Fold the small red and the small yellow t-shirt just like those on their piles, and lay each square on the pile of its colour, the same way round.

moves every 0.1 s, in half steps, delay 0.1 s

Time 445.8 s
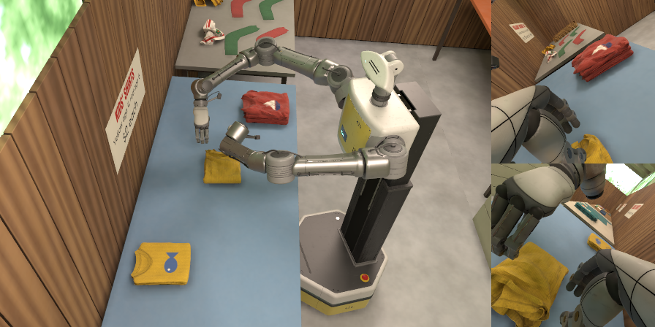C548 R471864617500600493505493400032t515527634i525575635m507575635r489576632e540786683 L511867609499600507512507401033t515474634i524425635m506425635r488424631e549790508

R498486458512500500500t500499500i500501500 L519490434i500499500m500499500r500499500
R499490457509500501500t500499500i500501500m500501500r500501500 L516494434t500501500r500499500
R499490454507500500500e478492467 L516496434t500501500m500499500r500499500
R499492457507500500500t500499500i500501500m500501500r500501500e476492463 L514494433501502498500
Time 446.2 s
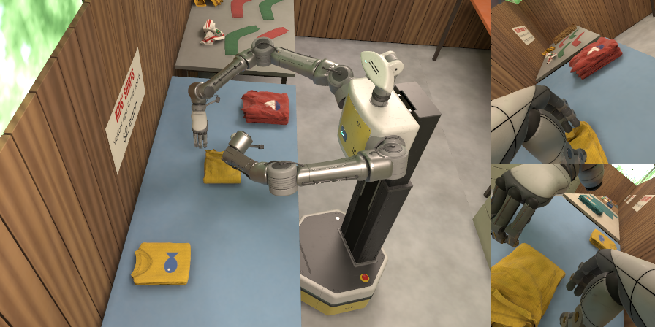C548 R470863609500600501505501400034t514526634i525576635m507576635r489577632e536784677 L514865594499600508511508401034t514475634i525424635m506424635r488423631e550787492

R497492456506500502500t500499500 L514494433t500501500i500499500m500499500r500499500
R500494455506500502500t500499500i500501500m500501500r500501500 L513496432500502500500
R502496456506500502500t500499500 L513498435500502500500t500501500
R500496460t500499500i500501500 L512498441501502498500
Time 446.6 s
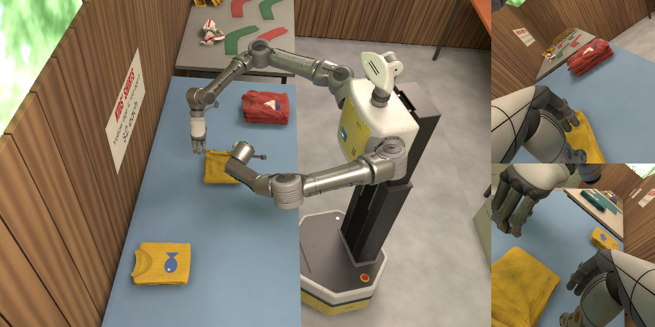C548 R470862599500600506505506400036t514525634i525577635m507577635r489578632e532783671 L517865580499600509510509401036t514475634i525423635m506423635r488422631e554787479

R500496467502500501500 L511498450501502498500
R502496475 L508498462
R502498482 L506498473
R502498489 L502498485
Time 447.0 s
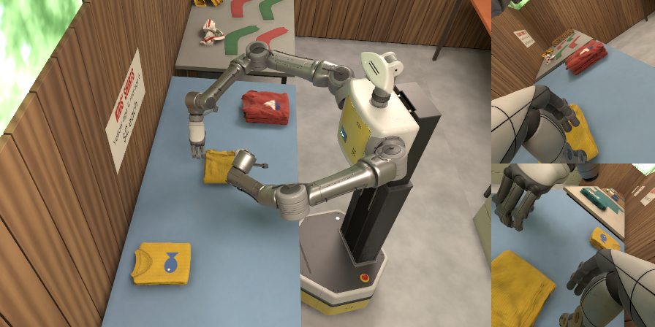C548 R469862594500600507505507400037t514524634i525578635m507577635r489578632e530783667 L518865571499600510509510401036t514476634i525423635m506423635r488422631e557788471

hold
hold
hold
hold
R507502493502500501500 L501502503502502501500
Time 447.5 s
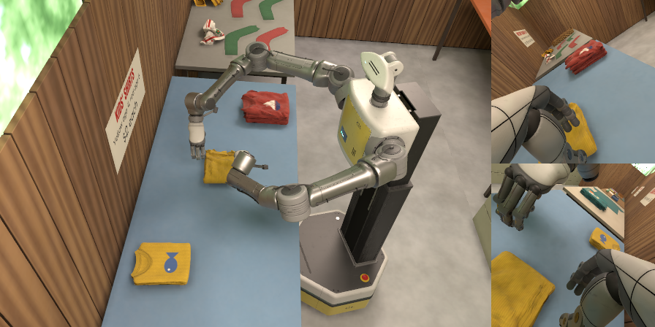C548 R469862593500600507505507400037t514524634i525578635m507577635r489578632e530783667 L518865570500600510509510401036t514476634i525423635m506423635r488422631e558788470

R511506486503500499500 L496504507
R515512476504500500500e491498480 L491510511
R517518470 L488514516502502501500
R520524465504500500500 L484520518504504500500
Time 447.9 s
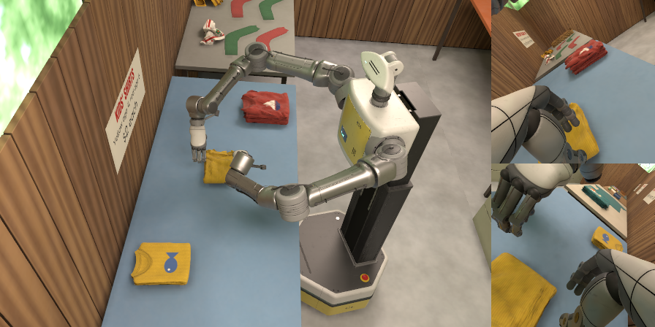C548 R471865589499600509505509401037t514524634i525578635m507577635r489578632e529783664 L515867573499599511507511401036t514476634i525423635m506423635r488422631e557792473

R522530462504502500500 L483526520
R521534464504502500500 L483530520502502501500
R522540466504500500500 L485534519502502501500
R517544473504500500500 L489540514502502501500
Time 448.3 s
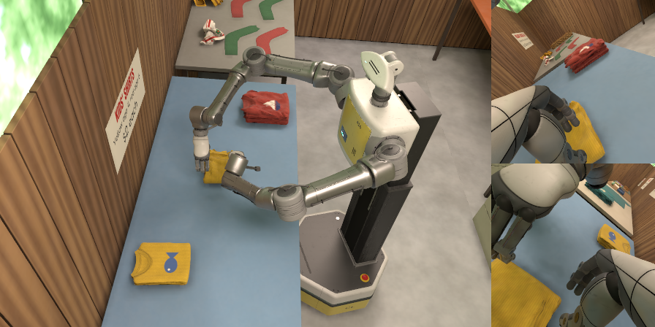C548 R475873581500599513504513401037t514524634i525578635m507577635r489578632e527786659 L511874578500599513505513401037t514476634i525423635m506423635r488422631e556800480

R514546478e491528470 L491542511
R509548487e493530474 L496546507
R506550494e497532479 L501548503
R504544498e499532483 L501544498502500501500
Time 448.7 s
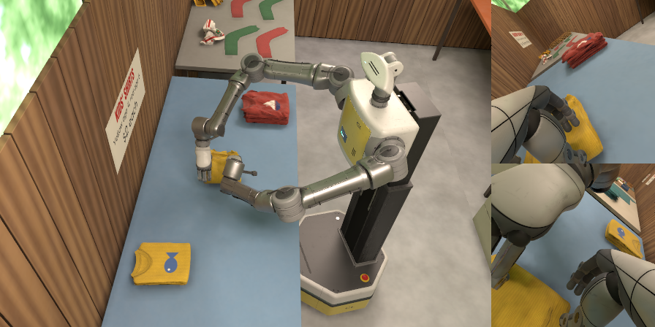C548 R477884578500599514504514401037t514524634i525578635m507577635r489578632e526792655 L509885580500599513504513401037t514476634i525423635m506423635r488422631e557809484

R504538498 L503536499
R504528500 L504528498
R503516499 L504518498
R503508499 L503508499
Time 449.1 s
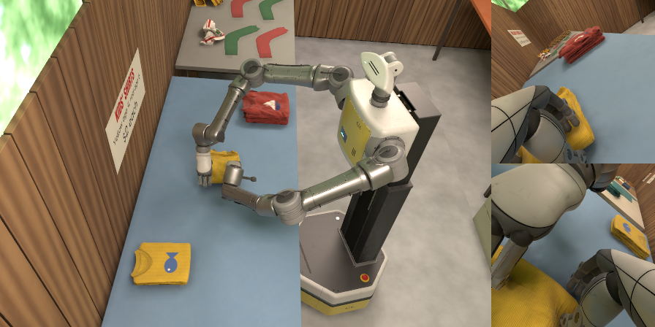C548 R477891578500599514504514401037t514524634i525578635m507577635r489578632e526796653 L510892580500599514504514401037t514476634i525423635m506423635r488422631e558815486

L503500499
Lm500499501
R503498499502500501500
hold
hold
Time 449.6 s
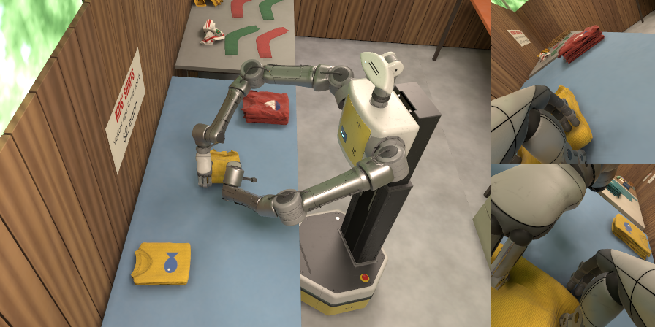C548 R477891579500599514504514401037t514524634i525578635m507577635r489578632e526797653 L510892580500599514504514401037t514476634i525423635m506422635r488422631e558815486

hold
Rt500499500
hold
hold
Lm501499500
hold
hold
hold
hold
hold
Lm499500499
hold
hold
hold
Lm500500501
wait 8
Lm501501500
hold
hold
hold
hold
Rt500501500 Lm499500500
hold
hold
Lm500499500
hold
hold
hold
R504502498t500499500 L501502498
R503508499 L501504498
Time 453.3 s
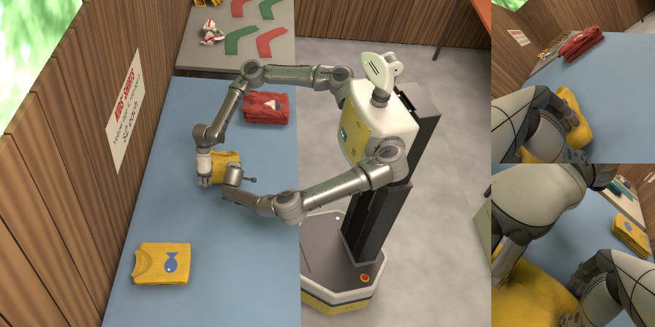C548 R477892579499599514504514401037t514524634i525578635m507577635r489578632e526797653 L509892580500599514504514401037t514476634i525423635m506422635r488422631e558815486

R503508499 L503502499
R503506499 L503502499
hold
R502504501t500501500r500498500 Lt500499500r500501500
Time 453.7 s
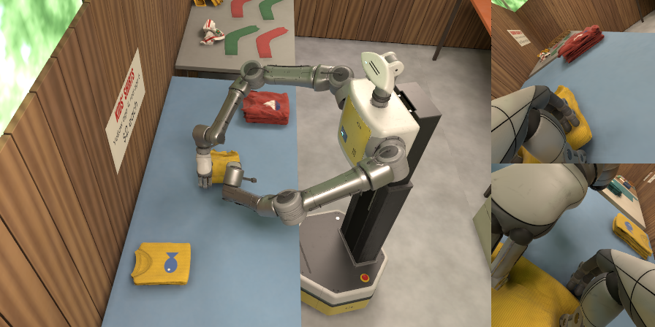C548 R477893578499599514504514401037t514523634i525577635m507577635r489578632e526798652 L509892580500599514504514401037t514476634i525423635m506422635r488422631e558816486

R501504503t500503500i500500501r500497500 Lt500498500i500501500r500503500
R501502506t501512498i499495499m500497499r500495500 L503502502t501489498i500506499m500503499r500505500
Rt502524494i499488497m499493498r500496500 L502502504t502477494i499512497m500506498
R501504506t504535487i498480494m499489497r500496500 L501502506t504465487i498519494m500511497r500504500
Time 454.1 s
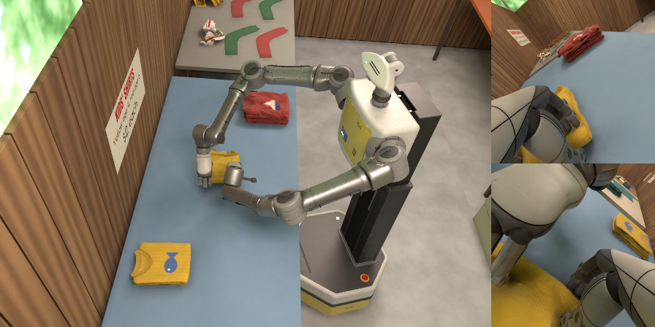C548 R477893579500599514504514401025t516532633i524572634m507574634r489573632e526798653 L510893580500599514504514401023t516466632i524428634m506425634r488426631e558816487

R501500506t503532486i499482494m500489497r500497500 L502500504t503467485i498520493m500512497r500503500
R504498505t503530485i498482494m500489497r500496500 L503498502t502473486i499518494m500512497r500504500
R504498505t502525487m500491497r500496500 L502498504t502476488i499519494
R502500504t502526486i498481493m500491497r500496500 L502500504t502475487i498520493m499510497r500504500
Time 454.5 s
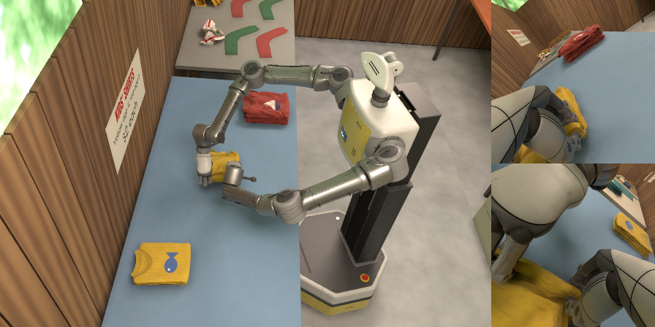C548 R477893580499599514504514401002t519548629i524566633m506567633r489569632e527798654 L509893581500599514504514401002t519452628i525434633m507432633r488431631e558816488

R501502506t503527485i498478492m500489497r500495500 L502502504t502474486i497521492m499511497r500505500
R501502506t503527485 L504502505t503473485i497522491m499512497r500505500
R501502506t503528484i497477491m499488496r500496500 L504502505t503472484i498524490m500512496r500504500
R503502507t503530483i498476490m499487495r500497500 L501502506t503471484m500512496r500504500
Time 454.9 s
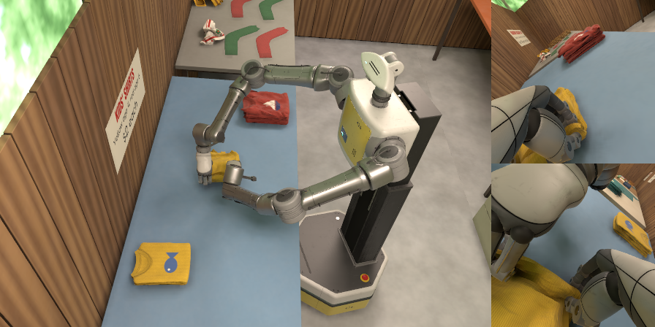C548 R477893581499599514504514401001t518548629i523565634m507566634r489564632e527798654 L509893582500599514504514401001t519452629i524434634m506434634r488435632e558816488

R503502507t503530483 L501502506t503471483
R502502508t503530483i498475489r500498500 L503502507t503470483i494523490m499513495r500503500
R503502507t503530483i494476490m499486495r500498500 L503502507t503469482i493523490r500503499
R503502507t503530483m499485494 L503502507t503469483
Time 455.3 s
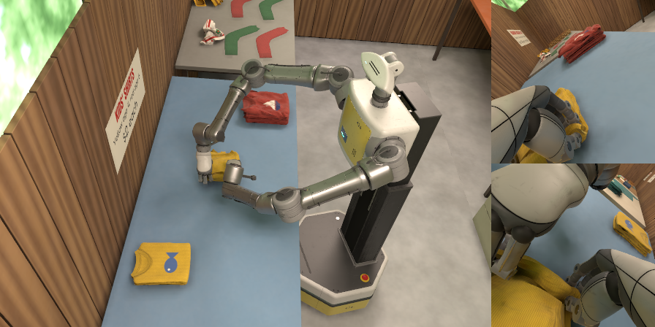C548 R477893583499599514504514401000t519549629i531562634m506566635r489561632e527798655 L509893584500599514504514401000t519451629i522434635m506435634r488438632e558816490

Rt503531483r500498500 Lt503470483i500526489m500512495
Rt504531482i492476489m500485493 Lt503470482
Rt504531482i492475489r500498500 Lt503470482r500501500
Rt504531481i494473488 Lt503470482
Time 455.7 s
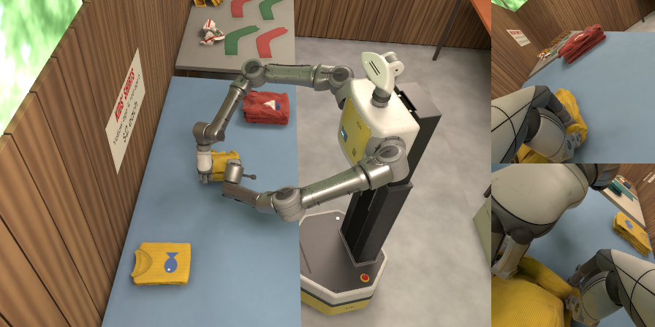C548 R477893583499599514504514401000t519550630i524566636m506563635r489559632e527798656 L509893584500599514504514401000t519451630i518434635m505436634r488439631e558816490

Rt504531482 Lt503470482m501512495
Rt504531481m499486494 Lt503470482
Rt504531481i497471487 Lt504469482
Rt504531481 Lt504469482
Rt504531481r500499500 Lt504469482r500501500
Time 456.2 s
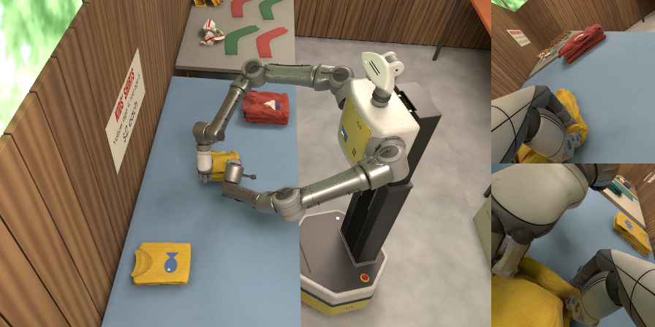C548 R477893583499599514504514401000t519550630i524566636m505562635r489558632e527798656 L509893584500599514504514401000t519451630i519434635m506436634r488439631e558816490

Rt504532481 Lt504469481i502527488
Rt504532481 Lt504469481
Rt504532481 Lt504469481i501528488r500502500
Rt504532480i497470486m501486493 Lt504468481m499514494
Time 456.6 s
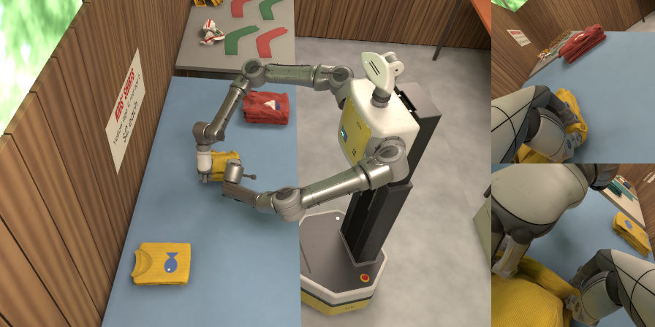C548 R477893583499599514504514401000t519550630i524566636m505562635r489557632e527798656 L509892584500599514504514401000t519451630i526435635m507435635r488439632e558816490

Rt504532480 Lt504468481
Rt504532480 Lt504468481
Rt504532480 Lt504468480i497528487
Rt504532480 Lt504468480r500502499
Rt504532480 Lt504467480
Rt504532480 Lt504467480
Rt504532481 Lt504467480
Rt504532481 Lt504467480m500514493
Rt504531481 Lt504467480
Rt504531481r500499500 Lt504467480
Rt504531481 Lt504467480
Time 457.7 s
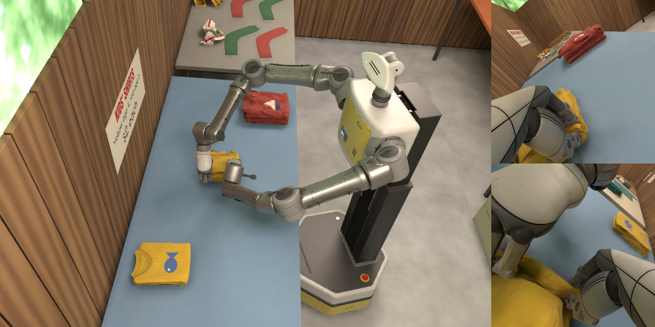C548 R477893583499599514504514401000t519551630i524566636m507562635r489556632e527798656 L509892584500599514504514401000t519451630i525435636m507436635r488440632e558816490

Rt504531481 Lt504467480
Rt504531481 Lt504467480
R502504501t504531481 L503500499t504467480
R502496501500500500500t504531481 L503494502497502501500t504467480
R502486504t504531481 L503486502t504467480
R501472506497502501500t504531481 L502472504497500501500t504467480
R501460506494502501500t504531481 L502460504497500501500t504467480
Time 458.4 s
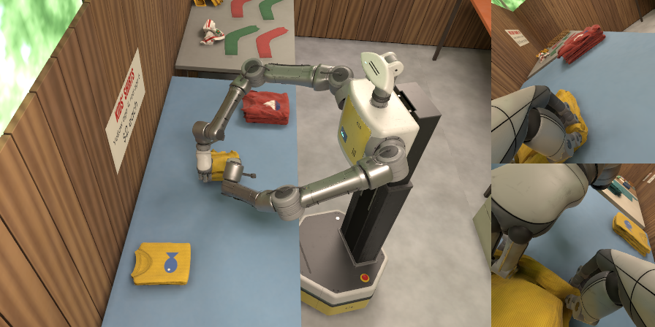C548 R477892584500599514504514401000t519551630i524567636m507562635r489556632e528797657 L509891585500599513503513401000t519451630i525435636m507436635r488440631e557814490

R503450507t504531481 L505452508496502500500t504467480
R502444508496500500500t504531481 L504446509496502500500t504467480
R500444512496500500500t504531481e505474518 L503444514496500500500t504467480
R501446517496500500500t504531481e505470518 L503446518496500500500t504467480
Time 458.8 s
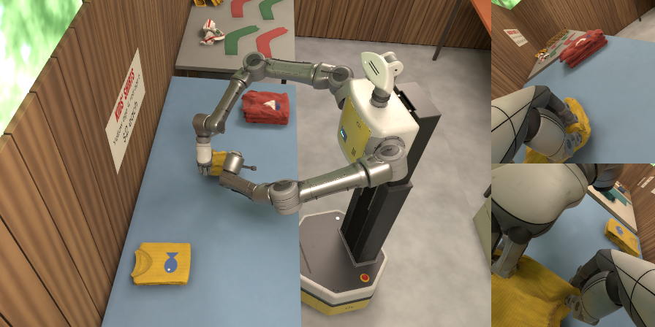C548 R477882585499599510503510401000t519551630i524567636m507562635r489556632e529792662 L509881586500600510503510401000t519451630i525435636m507436635r488440631e554805491

R502446520496500500500t504531481 L502448520496500500500t504467480
R502446520t504531481 L502448520496500500500t504467480
R502448520497500498500t504531481 L503446521t504467480
R502446520496500500500t504531481 L504446519497500501500t504467480
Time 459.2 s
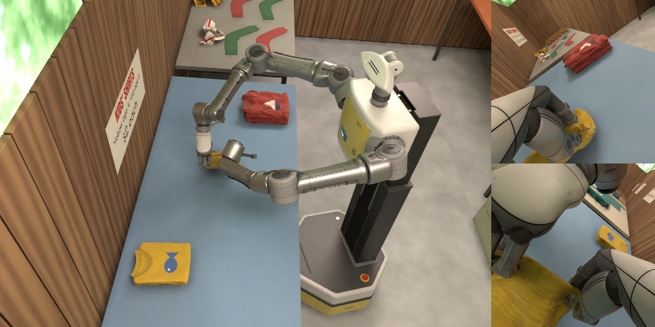C548 R476869590499600507503507400000t519551630i524567636m507562635r489556632e532784669 L509869591500600506503506400000t519451630i525435636m507436635r488440631e550792495

R503446518t504531481 L504446517497500501500t504467480
R501446513498500499500t504531481 L501444513497500501500t504467480
R500442507497500498500t504531481e502478504 L500442507497500501500t504467480
R502442501496500500500t504531481e504476505 L501442503496502500500t504467480m499515493
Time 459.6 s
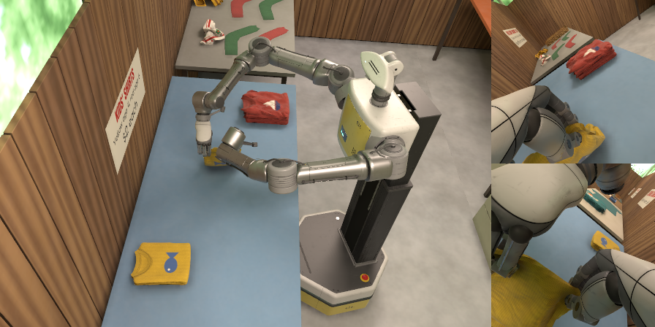C548 R476857594500600504503504400000t519551630i524567636m507562635r489556632e534778674 L509857595500600504503504400000t519451630i525435636m507436635r488440631e549782497

R503444499497502501500t504531481e504480505 L503442499t504467480
R501444498498504499500t504531481e503480502 L504444498497502501500t504467480
R501442498498504499500t504531481e501476498 L503444495497504501500t504467480
R501442498498506499500t504531481 L500442493498506499500t504467480
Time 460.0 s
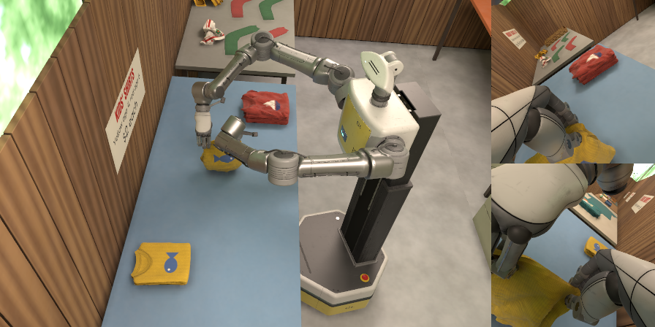C548 R476845594500600502501502400000t519551630i524567636m507562635r489556632e536772676 L508844595500600501502501400000t519451630i525435636m507436635r488441631e549773498

R502444497498506499500t504531481 L501442491498506499500t504467480
R500442496499506502500t504531481 L500444488497506501500t504467480
R502452497499506502500t504531481i496469486 L503452488499506502500t504467480
R502460497t504531481 L502460489500506500500t504467480
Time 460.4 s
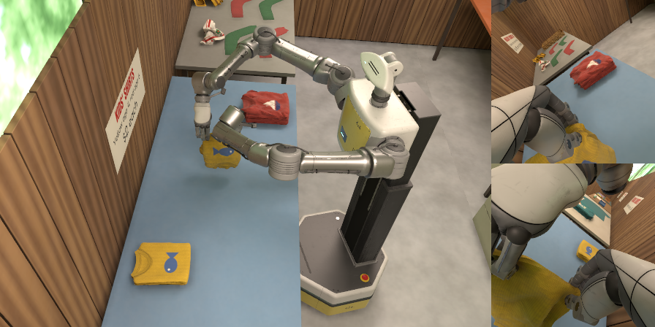C548 R475833594499600500497500400000t519551630i524567636m507562635r489556632e537767677 L508833593500600500497500400000t519451630i525435636m507436635r488441631e550767497

R500470496498504499500t504531481 L501470491t504467480
R500478496t504532481m499485493 L503480492498502499500t504467480
R502488497500502500500t504532480 L503488495t504467480
Rt504532480 Lt504467480
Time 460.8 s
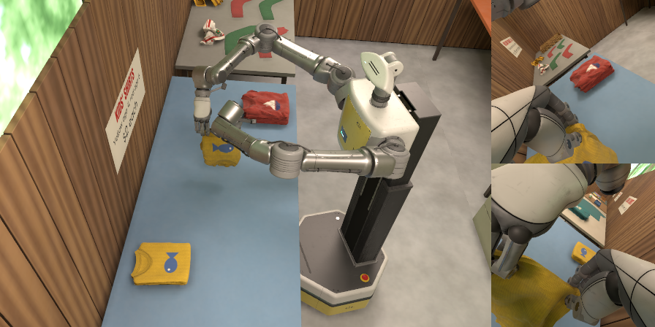C548 R475827593500600499495499400000t519551630i527566636m507563636r489556632e538766677 L508827591500600500494500400000t519451630i525435636m507436635r488441631e550764496

Rt504532480m498484492r500499500 Lt504467480
Rt504532480 Lt504467480
Rt504532480m499484492 Lt504467480
Rt504532480 Lt504467480
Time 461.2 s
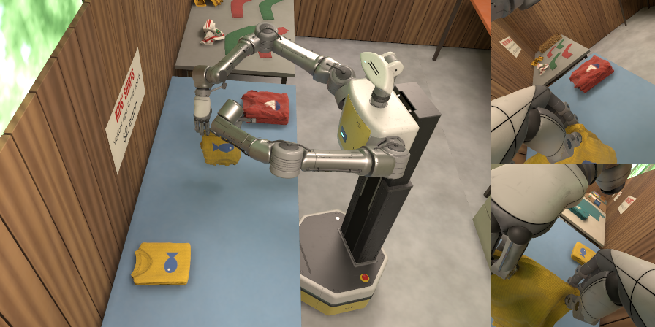C548 R475827593500600500494500400000t519551630i527566636m504562636r489555632e538766677 L508827591500600499494499400000t519451630i525435636m507436635r488441631e551764496

Rt504532481 Lt504467480
Rt504532481i493469486 L504500500t504467480
Rt504532480 Lt504467480
Rt504532480m500484492 L504498498t504467480
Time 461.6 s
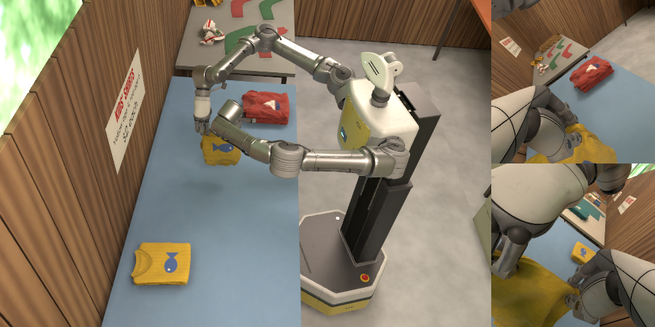C548 R475827593500600500494500400000t519552630i527566637m506562636r489555632e538766677 L508827592500600499494499400000t519451630i525435636m507436635r488441631e550765496

Rt504532479i493468485 Lt504467480
Rt504532480r500499500 Lt504467480
Rt504532480 Lt504467480
Rt504532480 Lt504467480
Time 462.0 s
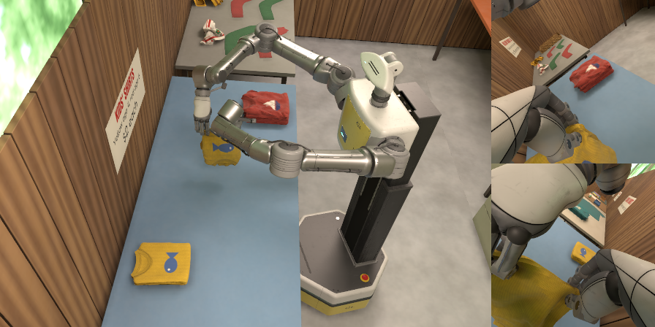C548 R475827593500600500494500400000t519552630i527566637m506562636r489555632e538766677 L508827591500600499494499400000t519451630i525435636m507436635r488441631e550764496

Rt504532480 Lt504467480
Rt504532480 Lt504467480
Rt504532480 Lt504467480
Rt504532480 Lt504467480
Rt504532480 Lt504467480
Rt504532480 Lt504467480
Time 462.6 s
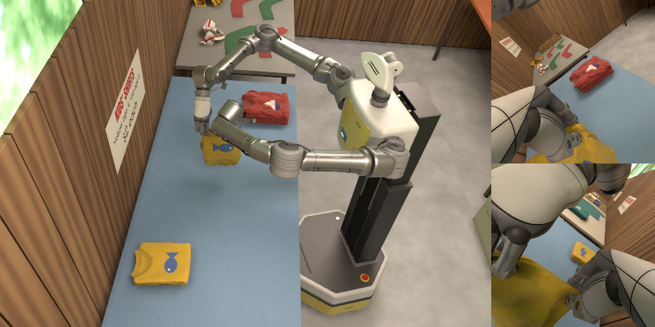C548 R475828593500600500494500400000t519552630i527566637m506562636r489554632e538766677 L508827591500600499494499400000t519451630i525435636m507436635r488441631e550764496

Rt504532480 Lt504467480
Rt504532480 Lt504467480
Rt504532480 Lt504467480
Rt504532480 Lt504467480
Rt504532480 Lt504467480
Rt504532480 Lt504467480
Rt504532480 Lt504467480
Rt504532480 Lt504467480
Rt504532480 Lt504467480
Rt504532480 Lt504467480
Rt504532480 Lt504467480
Rt504532480 Lt504467480
Rt504532480 Lt504467480
R503498499t504532480 Lt504467480
Rt504532480 Lt504467480
Rt504532480 Lt504467480
Rt504532480 Lt504467480
R504498498t504532480 Lt504467480
Rt504532480 Lt504467480
Rt504532480 Lt504467480
Rt504532480 Lt504467480
Rt504532480 Lt504467480
Rt504532480 Lt504467480
Rt504532480 Lt504467480
Rt504532480 Lt504467480
Rt504532480 Lt504467480
Rt504532480 Lt504467480
Rt504532480 Lt504467480
Rt504532480 Lt504467480
Rt504532480 Lt504467480
Rt504532480 Lt504467480
Rt504532480 Lt504467480
Rt504532480 Lt504467480
Rt504532480 Lt504467480
Rt504532480 Lt504467480
Rt504532480 Lt504467480
Rt504532480 Lt504467480
Rt504532480 Lt504467480
Rt504532480 Lt504467480
Rt504532480 Lt504467480
Rt504532480 Lt504467480
Rt504532480 Lt504467480
Rt504532480 Lt504467480
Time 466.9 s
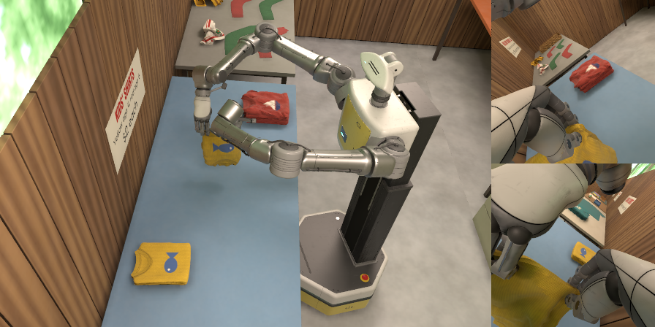C548 R475828593500600500494500400000t519552630i527566637m506562636r489554632e538766677 L508827591500600499494499400000t519451630i525435636m507436635r488441631e550764496

Rt504532480 Lt504467480
Rt504532480 Lt504467480
Rt504532480 Lt504467480
Rt504532480 Lt504467480
Rt504532480 Lt504467480
R504496493500502500500t504532480 L504498490500502500500t504467480
R504496486500504500500t504532480 L505496482500506500500t504467480
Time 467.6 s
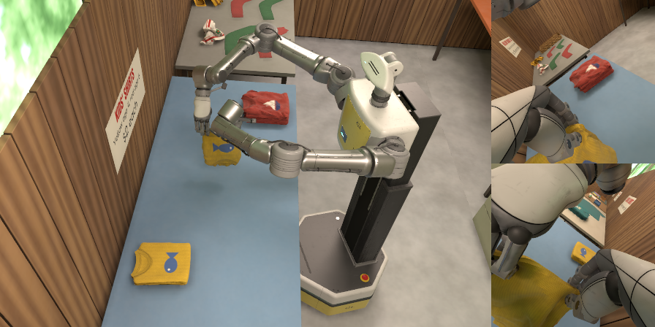C548 R475828593500600500494500400000t519552630i527566637m506562636r489554632e538766677 L508827591500600499494499400000t519451630i525435636m507436635r488441631e551765496

R505494477500506500500t504532480 L504494467500508500500t504467480
R506494468500510500500t504532480e491494485 L505494456500508500500t504467480
R507492459499512502500t504532480e490490482 L506494447499512502500t504467480
R510492454499514502500t504532480e490492482 L505492439497516501500t504467480
